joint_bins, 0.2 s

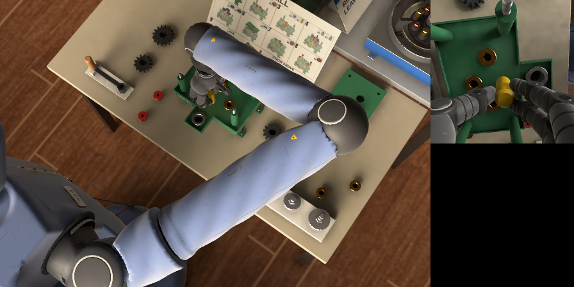R joints 104 27 -116 118 -67 2 9, 637 -68 926, 0 0 -100, -98 17 0, 16, tips 0 -19 176, 15 19 178, -15 19 177. Torso joints 738. Base. Camera 196 -504 2509, 19 20 -96, 59 -81 -5

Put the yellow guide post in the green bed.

128 127 126 128 130 127 128 2 128 128 128 128 128 128 128 128 128 127 128 128 128
